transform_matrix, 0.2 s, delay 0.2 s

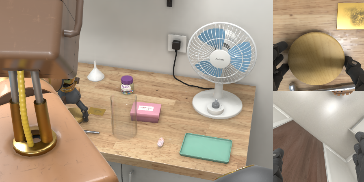R 435 -369 390, 0 0 -100, 0 100 0, 126, tips 0 -75 145, 23 74 147, 0 74 147, -23 74 147. L 396 792 23, 12 10 -99, 65 -76 0, 109, tips 0 55 148, 23 -63 146, 0 -71 143, -23 -63 146. Camera -95 -657 1100, 40 74 -54, 88 -48 -1
right matrix: -1.000 -0.001 0.000 0.435 -0.001 1.000 0.001 -0.369 0.000 0.001 -1.000 0.390; gripper: 0.126; thumb: 0.000 -0.075 0.145; index: 0.023 0.074 0.147; middle: 0.000 0.074 0.147; ring: -0.023 0.074 0.147
left matrix: 0.753 0.647 0.118 0.396 0.640 -0.762 0.100 0.792 0.155 0.000 -0.988 0.023; gripper: 0.109; thumb: 0.000 0.055 0.148; index: 0.023 -0.063 0.146; middle: 0.000 -0.071 0.143; ring: -0.023 -0.063 0.146

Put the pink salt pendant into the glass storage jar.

right matrix: -1.000 0.000 0.000 0.435 0.000 1.000 0.001 -0.369 0.000 0.001 -1.000 0.389
left matrix: 0.753 0.647 0.118 0.396 0.640 -0.762 0.100 0.792 0.155 0.000 -0.988 0.024; gripper: 0.126; thumb: 0.000 0.069 0.145; index: 0.023 -0.061 0.146; middle: 0.000 -0.085 0.139; ring: -0.023 -0.061 0.146
